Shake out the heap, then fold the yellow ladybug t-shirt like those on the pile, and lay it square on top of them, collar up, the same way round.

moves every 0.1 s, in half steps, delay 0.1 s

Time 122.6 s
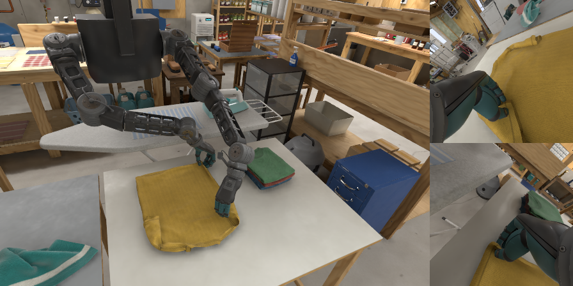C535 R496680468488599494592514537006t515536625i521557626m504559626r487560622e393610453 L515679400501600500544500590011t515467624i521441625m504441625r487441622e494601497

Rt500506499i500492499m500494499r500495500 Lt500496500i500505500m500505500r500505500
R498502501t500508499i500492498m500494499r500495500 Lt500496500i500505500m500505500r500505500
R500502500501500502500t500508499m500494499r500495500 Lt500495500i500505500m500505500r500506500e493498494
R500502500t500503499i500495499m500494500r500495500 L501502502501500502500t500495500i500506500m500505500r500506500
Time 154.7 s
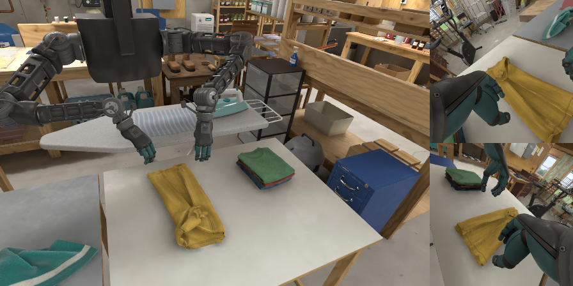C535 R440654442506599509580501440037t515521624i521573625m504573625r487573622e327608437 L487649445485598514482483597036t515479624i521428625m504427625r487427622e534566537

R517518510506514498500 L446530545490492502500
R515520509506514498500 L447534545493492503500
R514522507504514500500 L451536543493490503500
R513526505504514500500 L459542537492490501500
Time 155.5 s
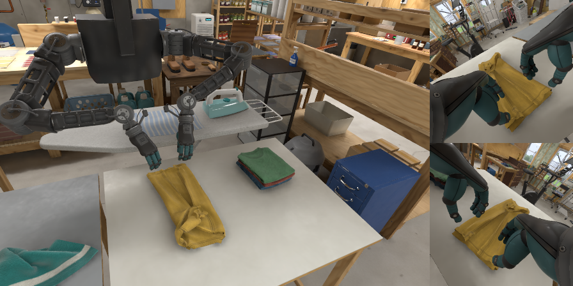C535 R445664445510598514567504426037t515521624i521573625m504573625r487573622e333616440 L470664460482598500471495596036t515479624i521428625m504427625r487427622e534580540

R496550511496500495500 L496550511495498498500
R496542506 L499540503495500498500
R495530504497500497500 L499532503
R499518503 L501516502
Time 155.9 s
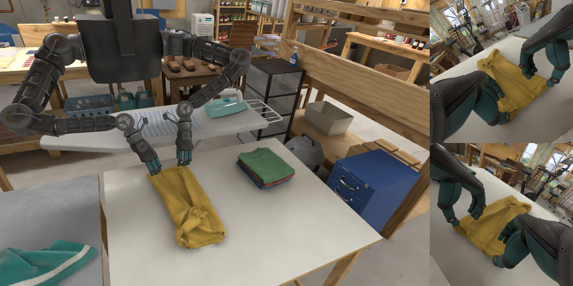C535 R444673447513598512567501426037t515521624i521573625m504573625r487573622e331620443 L469674461484599495470500595036t515479624i521428625m504427625r487427622e534586539

hold
hold
R500498500
hold
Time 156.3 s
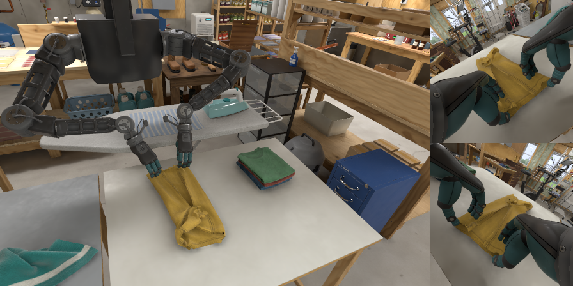C535 R444675447513598511567500426037t515521624i521573625m504573625r487573622e331620443 L469675462484599495470500595036t515479624i521428625m504427625r487427622e533586539

hold
R500502500 L500502500
R500506500497502499500 L500506500499500498500
R498508501497502497500 L499510503
R499510503496500495500 L499512503498500496500
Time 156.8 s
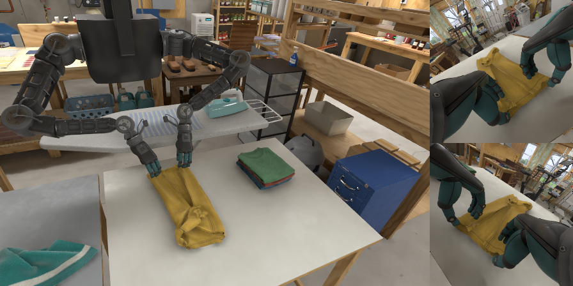C535 R444676447514598510566498425037t515521624i521573625m504573625r487573622e331621444 L469676462484599495470500595036t515479624i521428625m504427625r487427622e533587539

R498512501494500496500 L499514503
R498516501494502496500 L497516503500500496500
R499514503494502496500 L498516505500500496500
R499512503496502495500 L500514504500500496500
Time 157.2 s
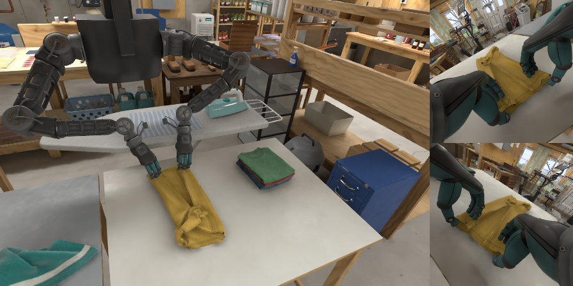C535 R444678447517598507566494425037t515521624i521573625m504573625r487573622e329623446 L469679462487599495470501595036t515479624i521428625m504427625r487427622e532589538

R501510502496500495500 L501510502
R500508500 L500506500499500498500
hold
hold
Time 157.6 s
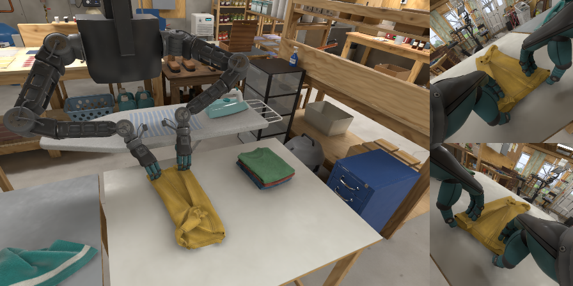C535 R444680447519598504565490425037t515521624i521573625m504573625r487573622e329624447 L469680463489599494470502595036t515479624i521428625m504428625r487427622e532590538

hold
Rt500505500i500495500m500495500r500494500 Lt500495500i500505500m500505500r500506500
hold
Rt500505500i500495500m500495500r500494500 L501502502i500505500m500505500r500506500
Rt500504500i500495500m500495500r500494500 Lt500496500i500505500m500505500r500506500
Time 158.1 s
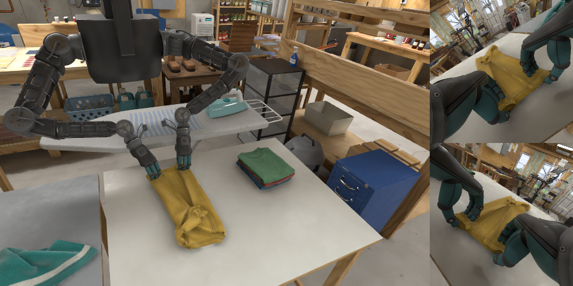C535 R444680447519598504565490425029t515525624i521568625m504568625r487568622e329624447 L469680463489599494470502595028t515475624i521432625m504432625r487432622e532590538

R499502503500502500500t500504500i500495500m500495500r500494500 Li500505500m500505500r500506500
Rt500504500i500495500m500495500r500494500 L498502501502502499500t500497500i500505500m500505500r500506500
Rt500504500i500495500m500495500r500494499 Lt500496500i500505500m500505500r500506500
Rt500504500i500495500m500496500r500494499 Li500505500m500505500r500506500
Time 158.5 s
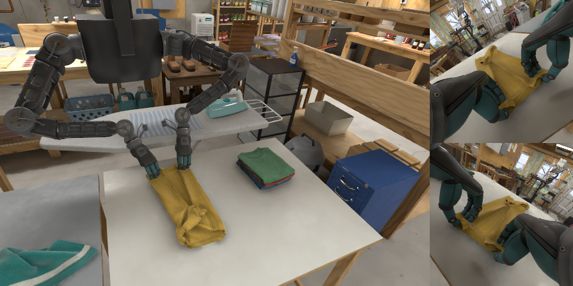C535 R444680447519598504565490424019t516529624i521563625m504563625r487562622e329624447 L469681463489599495471502596019t515472624i521438625m504437625r487439622e532590538

R500504500t499504500i500495500m500495500r500494500 Lt500496500i500505500m500505500r500506500
Rt499505500i500495500m500495500r500495500 Lt500496500i500506500m500505500r500506499
Rt500505500i500494500r500495500 Lt500496500i500506500m500505500r500506499
R497504503t500506500i500494500m500496500r500494500 Lt500496500i500506500m500505500r500506500
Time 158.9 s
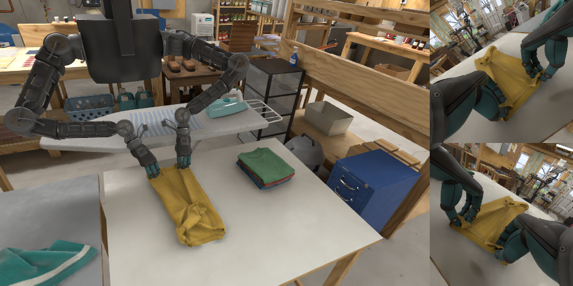C535 R444680447520598503565490424008t515534625i521556626m505557625r487554622e329624447 L469681463489599495471502596007t516467624i521445626m504444625r487447622e532590537

Rt500506499i500494499m499496500r500495500 Lt499495500i500506499m500505500r500505500
R497506503500500500500t500507499i500493498m500495500r500494500 Lt499495500i500507499m500505500r500505500
Rt500507499m500495500 L499504503t499494500m500505500
Rt500503499i500495499m500499500 Lt500493500m500506500
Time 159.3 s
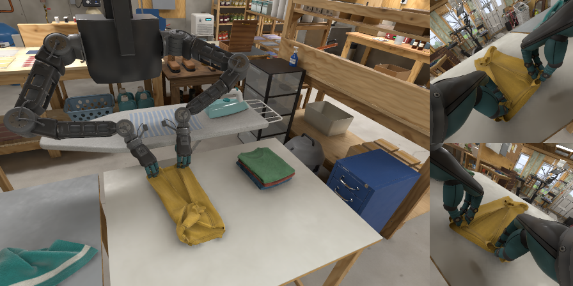C535 R444680447520598503565489425002t515536625i521551625m504554626r487549622e329624447 L469680463489599495471502596001t515465625i521449626m504448626r487452622e532590537

R496508502502500499500t500510497i499496499m500497499 Lt501489496i499506498m500503498
Rt502526490i498488495m500493497 Lt503472489i498515494m501508496
Rt504539481i498480490m501489495 Lt505459479i497524488m501512493
Rt506543476i498477487m501487493 Lt506456476i497526486m501513493
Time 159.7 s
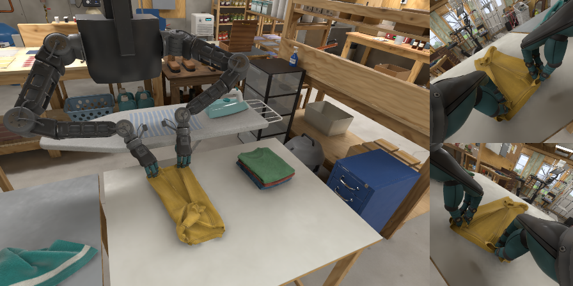C535 R444680447521598503565489425000t515537625i520551626m504554626r487547622e329624447 L469681463489599495471502596000t515464625i520450626m505451625r487453622e532590537

hold
R497504503501500502500 L499500503
R497498503 L499494503
R497492503502500504500i498476488e503490492 L501486502e503488501
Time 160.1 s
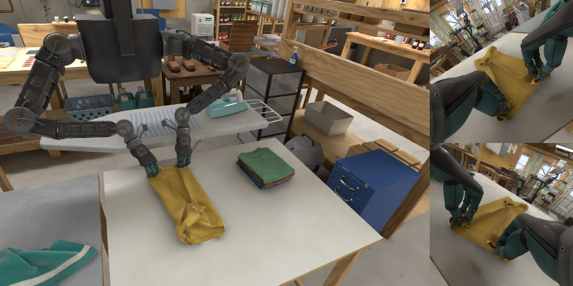C535 R444680447520598504565490425000t515538625i521551626m504553625r487547622e329624447 L469680463489599495471502596000t516463625i522450626m506451625r487453622e532590538

R498484501503500503500e503486488 L500480500499500503500e503484503
R502476499503500503500i498475487m501487493 L501474497497498503500e504484505
R502472499502500504500t505541477 L501470497
R501468502502498506500 L502468499499498503500
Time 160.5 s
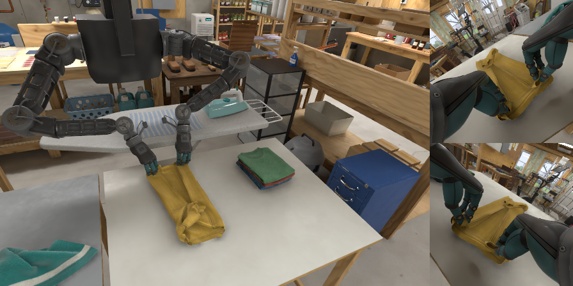C535 R444676447518598505565492424000t515539625i521551626m505553625r487547622e329622445 L469676463488599494470502595000t516463625i522450626m506451625r487453622e533587538

R501470502m500486493 L500468500
R502472499503500503500 L500472500499498503500
R500478500504500505500 L501474497
R501482502t505541477i498474487 L500482500
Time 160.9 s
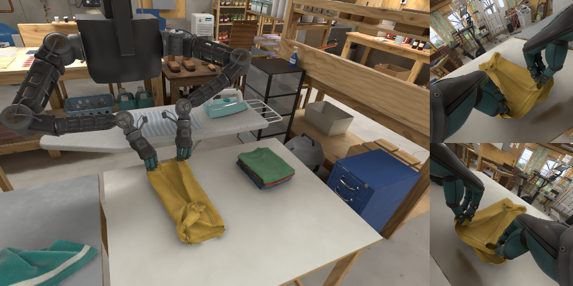C535 R444670448514599508566496425000t515540624i521552626m501552625r487547622e331619443 L469669463486599493469502595000t516463625i522450626m506451625r487453622e534584541

R500486500m504488494 L500486500498500501500
L500492500
Ri497473486
Rt505539477m500489494
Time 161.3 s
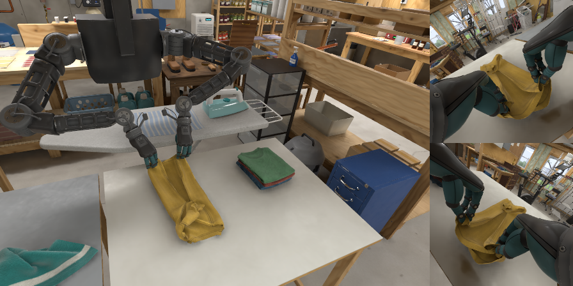C535 R444668448514599508566497425000t516542624i522552626m506550625r487547622e331619443 L469667463486599492469503595000t516463625i522450626m506451625r487453622e535583542

hold
hold
hold
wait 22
R500494500 L500496500
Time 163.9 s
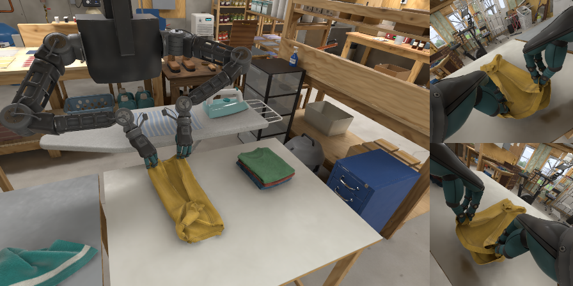C535 R444668448514599508566497425000t517542624i523553626m508551625r487547622e331619443 L469667462486599492469503595000t516463625i522450626m506451625r487453622e535583542

R500490500 L500490500
R500482500 L502482499500502500500
R501478502501500502500 L502478499
R503472501501502502500 L502474499502502499500
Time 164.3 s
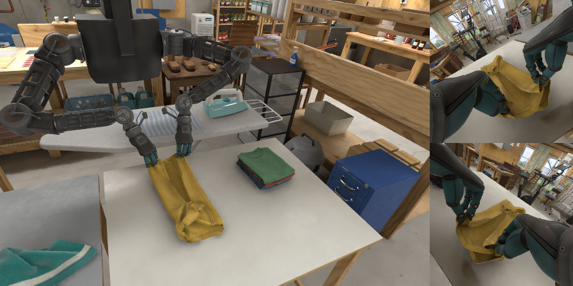C535 R444665448513599508566497425000t517542624i523553626m508551625r487547622e331618442 L469664462486599492470503595000t516463625i522450626m506451625r487453622e535582543

R503468501 L502470499503502501500e503476503
R502466499 L504466498e505472507
R503466501501502502500 L502468499502502499500
R501468502 L502468499502502499500
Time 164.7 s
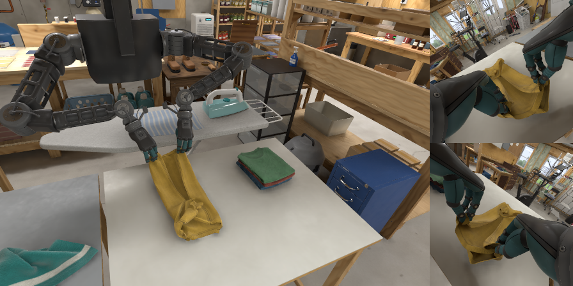C535 R444658448513599509565498424000t517542624i523553626m508551625r487547622e333616440 L470658462486599494471502596000t516463625i522450626m506451625r487453622e536577543

R501468502e509486490 L502468499
R500468500501502502500e508484488 L502468499501502502500
R502466499 L502468499
R503466501 L504468498502502499500
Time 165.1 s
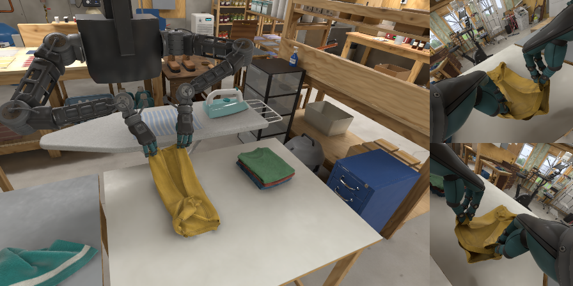C535 R444651448512599509564499423000t517542624i523553626m508551625r487547622e335613438 L470651462485599495472501596000t516463625i522450626m506451625r487453622e536574545

R503468501 L503468501502502499500
R501472502502502499500 L502470499
R501474502 L502474499501502502500
R501480502501502502500 L502482499
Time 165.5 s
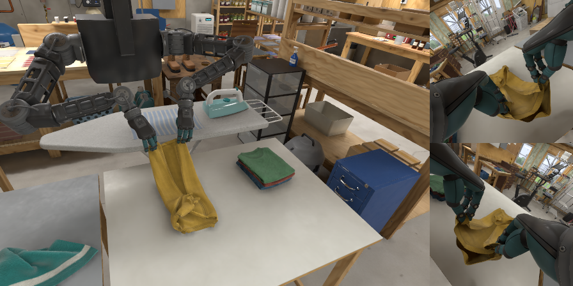C535 R444646449512599510563500423000t518542624i523553626m508550625r487547622e336612438 L471646462485599496473500596000t516463625i522450626m506451625r487453622e537571547

R502486499 L502486499500502500500
hold
R500498500
hold
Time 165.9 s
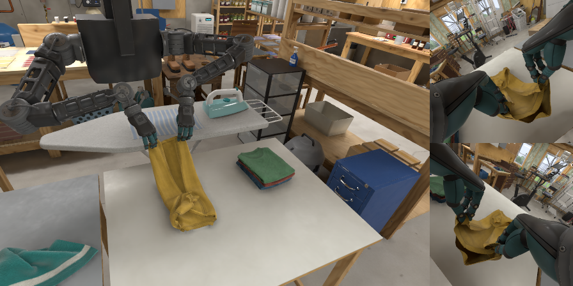C535 R445643449511599510563500422000t518542624i523553626m508550625r487547622e337611437 L471643462485599496474500597000t516463625i522450626m506451625r487453622e537570548

hold
L500500500
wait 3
R500492500 L501492502
R500482500 L503482501
R502470499 L504468500500502500500e503476512
R504462498499502498500 L506462499
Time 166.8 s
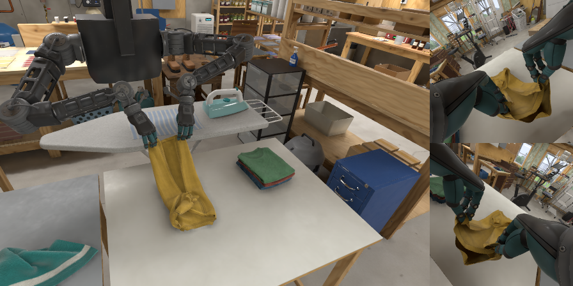C535 R445642449511599510563500422000t518542624i523553626m508550625r487547622e337611437 L471642462485599496474500597000t516463625i522450626m506451625r487453622e537569549

R506464498 L508466499500502500500
R506476498500502500500 L508476499500502500500
R508486492499502498500 L511486491
R513494484499504498500 L515494480497502499500
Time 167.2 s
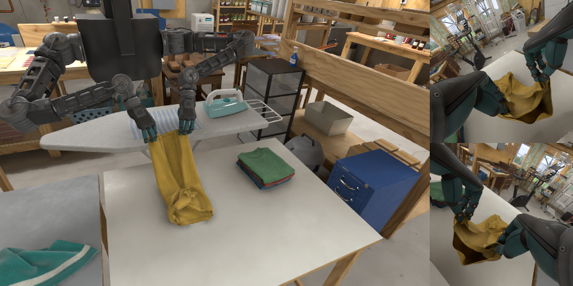C535 R446635448512599509562500421000t518542624i523553626m508550625r487547622e340609435 L473635462485599496476500597000t516463625i522450626m506451625r487453622e537565551

R516500471497504499500 L520500470
R521500463497502499500e510492493 L523500462497502499500
R525500457497502497500e510490493 L524500455496502500500
R526500454e513492494 L526498449496502500500
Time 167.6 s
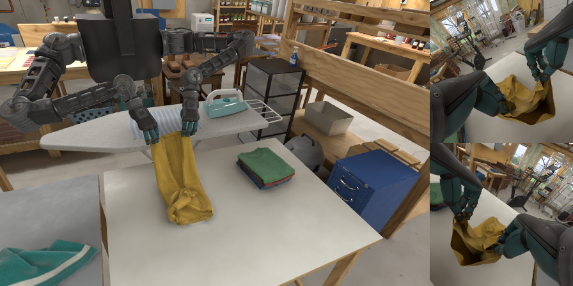C535 R449634442514599507560498420000t518542624i523553626m508550625r487547622e342607434 L477634455485599495477502597000t516463625i522450626m506451625r487453622e537566549

R527500451497502497500e512494497 L526500449496502500500
R525500452497502497500e512496497 L526500449
R522502456e512496497 L524500455
R519504459500502500500 L521502458
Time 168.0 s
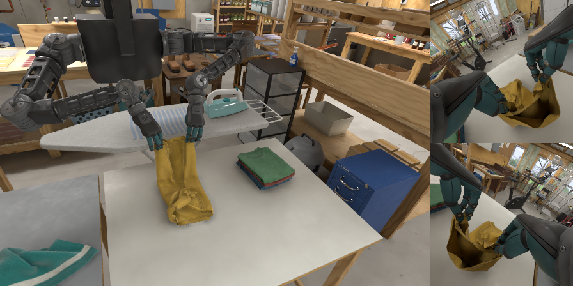C535 R455634432515599505559495419000t518542624i523553626m508550625r487547622e344606434 L482635445486599493478504598000t516463625i522450626m506451625r487453622e536565544

R518506462 L519504459500502500500e493496475
R518508462 L519510459e493496473
R517514460503500501500 L519514459502502499500e488496468
R518520462 L518520462
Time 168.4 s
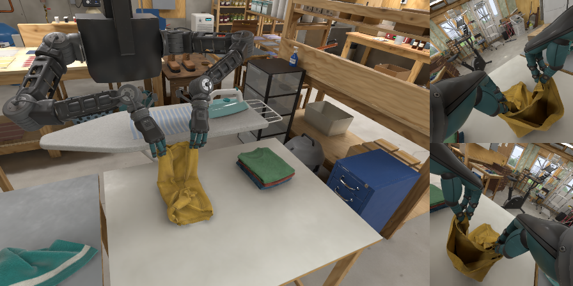C535 R459636424515599506558496419000t518542624i523553626m508550625r487547622e347606433 L487636436485599493479504598000t516463625i522450626m506451625r487453622e534564538

R519522463503502501500 L518520462502500499500
R519522463 L518524462503500501500
R516526462501500502500 L516528462503502501500
R515528465501500502500e516496502 L515528465
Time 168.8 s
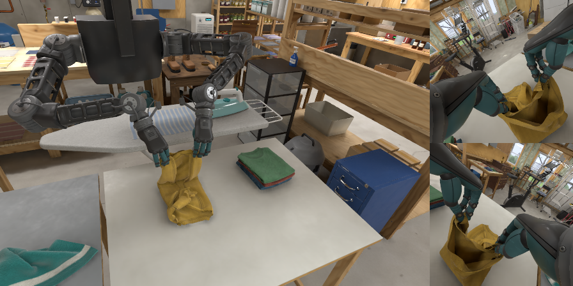C535 R463641416514599508558498418000t518542624i523553626m508550625r487547622e351607434 L490641428485599495480501598000t516463625i522450626m506451625r487453622e532566532

R514528466503500501500 L516526467503500501500
R514528468503500501500 L516526467503500501500
R513528470503500503500 L512530468504502500500
R514528472504500505500 L513530470504502500500
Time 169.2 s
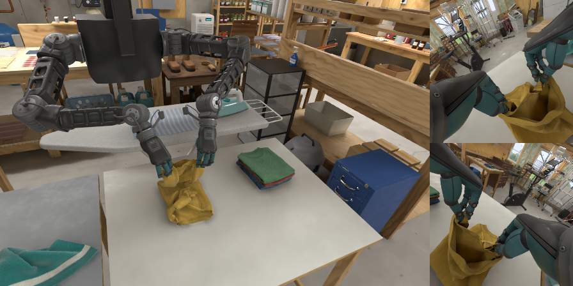C535 R466646409513599510558501418000t518542624i523553627m508550625r487547622e355607434 L493646421484599498481499598000t516463625i522450626m506451625r487453622e529569526

R514532472506500504500 L514532472507500501500
R512534473505498502500 L514534472507500501500
R510536474503498503500 L512536473506500499500
R510538474504500505500 L511538476504502500500
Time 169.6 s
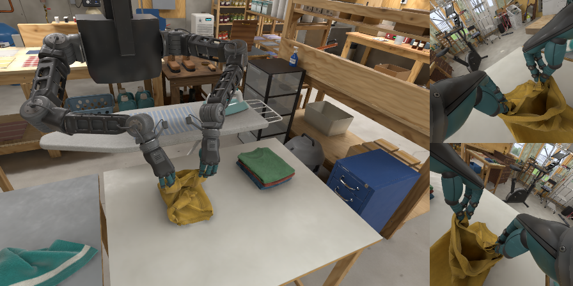C535 R468653404510599514558505419000t518542624i523553627m508550625r487547622e360608435 L496653416484599503482494598000t516463625i522450626m506451625r487453622e525573519

R512536477506500504500 L510536478504502500500e479516472
R509532481 L509532481504500500500e482514477
R505524487503498501500 L504524485503500501500
R500520491 L503520492503500501500
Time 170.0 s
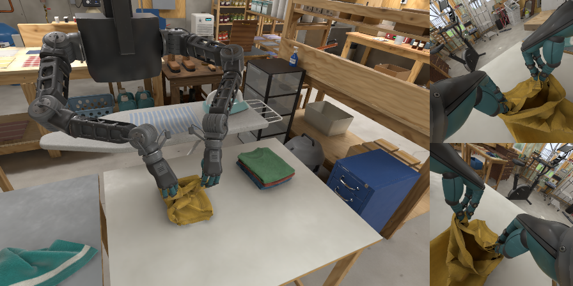C535 R470660399508598517558509419000t518542624i523553627m508550625r487547622e365609437 L498660411483598506482491598000t516463625i522450626m506451625r487453622e522577514

R503504497500500500500 L503506497
hold
hold
R500502500
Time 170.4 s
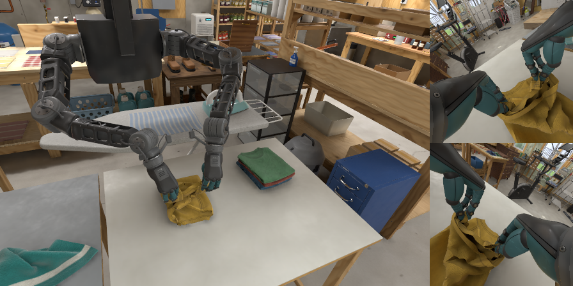C535 R471662399507598517559510420000t518542624i523553627m508550625r487547622e365609437 L498662411483598507483490598000t516463625i522450626m506451625r487453622e521578514

L500500500
hold
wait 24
R501500497 L501502497
R502502495 L502504495
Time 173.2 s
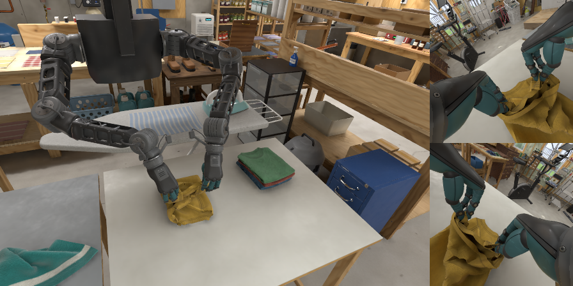C535 R471662399507598517559510420000t518542624i523553627m508550625r487547622e365609437 L498662411483598507483490598000t516463625i522450626m506451625r487453622e521578514

R502504490 L504506489
R503508488500502500500 L505508487
R504510485497502499500 L506510484497502499500
R504512485 L506512484
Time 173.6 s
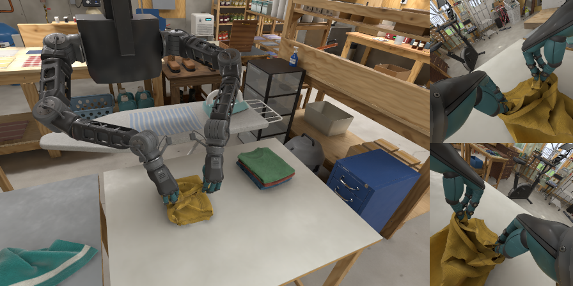C535 R471663397507598517558510419000t518542624i523553627m508550625r487547622e367608438 L499663409483598507482490598000t516463625i522450626m506451625r487453622e520579512

R505514487497502499500 L507514486
R505514487 L507514486497500499500
R506514489497502499500 L505514487
R504514489 L506516489
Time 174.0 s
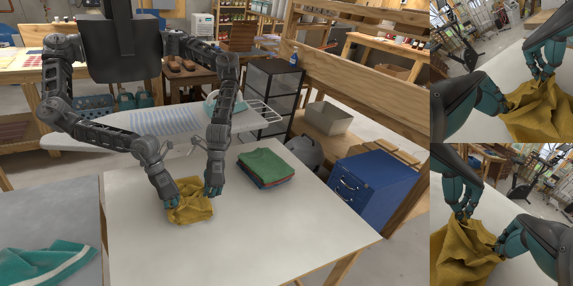C535 R472666394508598516557508418000t518542624i523553627m508550625r487547622e369609438 L501666406484598506483492598000t516463625i522450626m506451625r487453622e518582510

R503516492 L505516491498500501500
R503516492497500499500 L506516493496500500500
R506518493 L504516494
R504518494497502499500 L503518492497500499500
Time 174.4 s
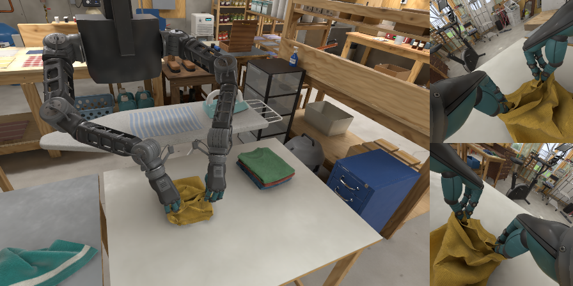C535 R473669392509599514557506418000t518542624i523553627m508550625r487547622e371610440 L502669404484599503483494598000t516463625i522450626m506451625r487453622e516586509

R504518494497502497500 L501518493
R504520494 L502520495497500499500
R503520497 L503518497
R504518498 L504516498497500499500
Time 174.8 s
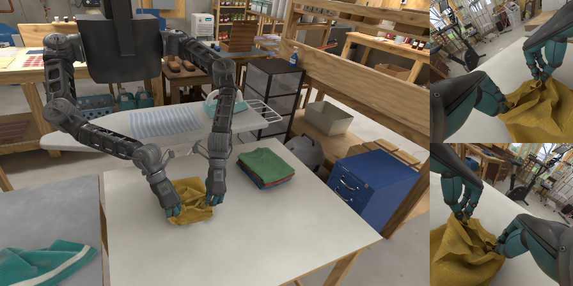C535 R474673391510599512556505417000t518542624i523553627m508550625r487547622e373611441 L502673402484599502484495599000t516463625i522450626m506451625r487453622e514589508

R502512499497500499500 L501512497
R502510499 L499508498
L500504500
hold
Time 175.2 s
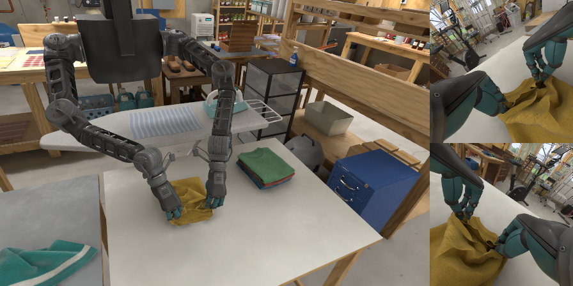C535 R474676390511599511556503417000t518542624i523553627m508550625r487547622e373612442 L502676402484599501484496599000t516463625i522450626m506451625r487453622e514590508

hold
hold
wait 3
Rt502533482i496476489m497492495r500503500 Lt504462480i497521489m499509494r500497500
Rt499513493i498492496m497503498r500511501 Lt501482491i498505496m499497498r500489501
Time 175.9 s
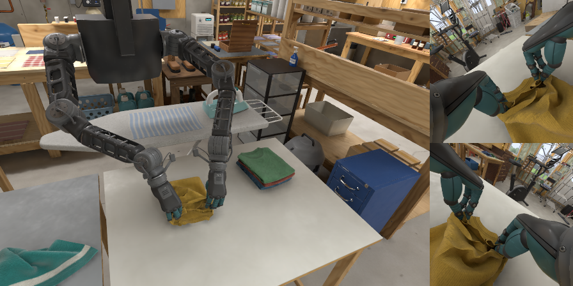C535 R475676390511599511556503417000t518542624i523553627m507550625r487547622e373612442 L503676402484599501484496599000t516463625i522450626m505451625r487453622e514590508

Rt498491499i499510499m499513500r500514500 Lt500505498i499488500m499484500r500486500
Rt498484501i499510499m500514501r500514500 Lt500513499i500488499m501486500r500485500
Rt498481502i499515499m499517502r501508499 Lt500516501i500484500m500484501r501492499
Rt499488501i499509499m499509501r500508500 Lt499511501i500490500m500493501r500492500
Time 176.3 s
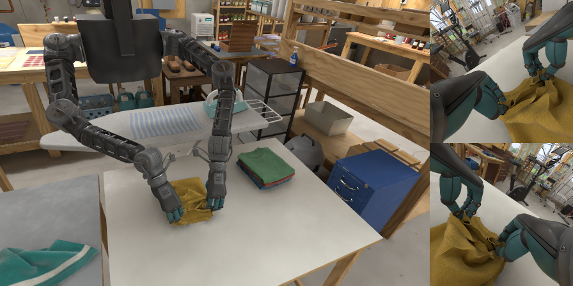C535 R475676390511599511556503417009t516536623i521560626m505560624r487560622e373612442 L503676402484599501484496599010t516465623i521441625m504439625r487440622e514590508

Rt500496500i500504500m499504500r500505500 Lt500503501i500496501r500495500
hold
Rt500501500i500499500m500499500 Lt500499500i500501500
Ri500499500
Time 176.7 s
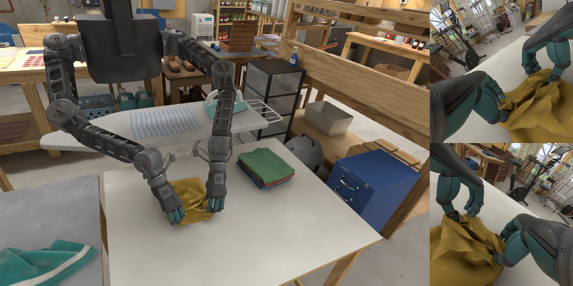C535 R475676390511599511556503417027t515526624i521568625m504568625r487568622e373612442 L503676402484599501483496599027t515474624i521432625m504432625r487432622e514590508

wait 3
R500494500 L499494498
R499486498 L499486498e503486501
R501476497 L501476497498500501500e507480501
R500468496e493484488 L504470498
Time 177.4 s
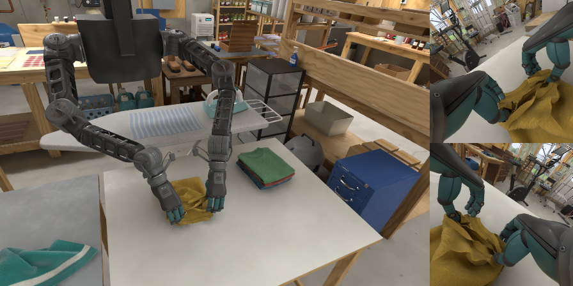C535 R474674390511599511556503417027t515526624i521568625m504568625r487568622e373611441 L502674402484599501484496599027t515474624i521432625m504432625r487432622e514588508

R499464498502500499500e490482487 L503466501
R497460497 L503460501
R496462500500498500500 L501460502
R492462501 L504462505498502501500
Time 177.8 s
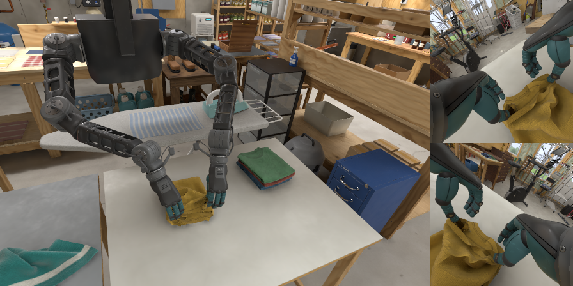C535 R474666390511599512556504417027t515526624i521568625m504568625r487568622e371608439 L503666402484599500483497599027t515474624i521432625m504432625r487432622e517583509

R488464503499498498500 L507466510
R483464505499498498500 L509466516498502501500
R477466508 L511466521498502501500
R474468509500496500500 L513466525497504499500
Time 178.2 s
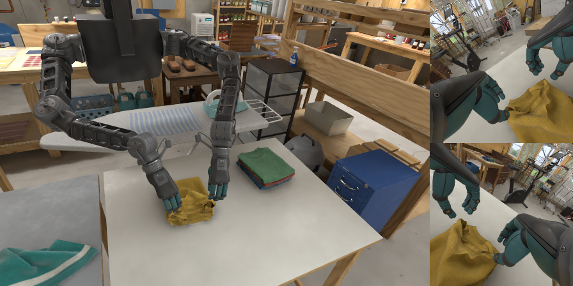C535 R472660390512599511557502418027t515526624i521568625m504568625r487568622e367607437 L504660403484599499485498599027t515474624i521432625m504432625r487432622e520580512

R468470512499496498500 L515468530
R464472513 L514472533
R464476513497498499500 L516474532498502501500e524478535
R469480514 L515478530
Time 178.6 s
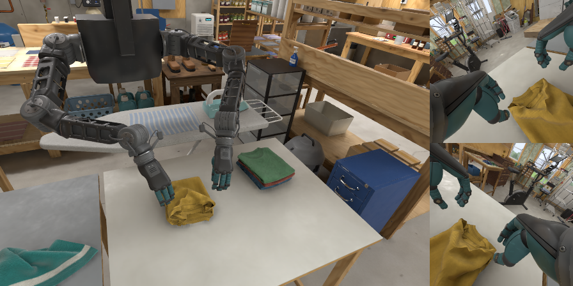C535 R465652393513599510559501419027t515526624i521568625m504568625r487568622e356606434 L507653410484599498486500599027t515474624i521432625m504432625r487432622e526575521

R474484511500498500500 L513484525500502500500
R482490508 L508490518500502500500
R490496502
hold
